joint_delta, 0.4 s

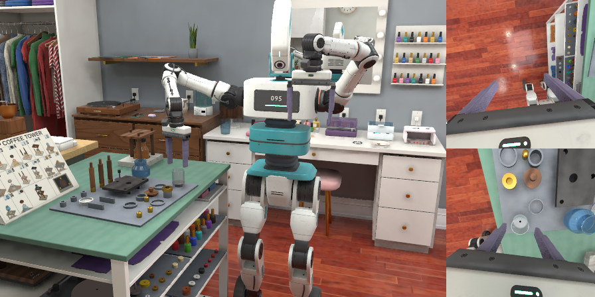R joints -22 113 10 119 103 -68 50, 360 -387 118, 0 0 -100, -28 -96 0, 78. L joints 138 25 -123 72 -47 97 -144, 497 195 375, 0 0 -100, 0 -100 0, 128. Torso joints 391. Base. Camera 1993 392 654, -91 -32 -25, -33 94 0

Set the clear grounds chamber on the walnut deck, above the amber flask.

R422510510496466561518500 B500500500
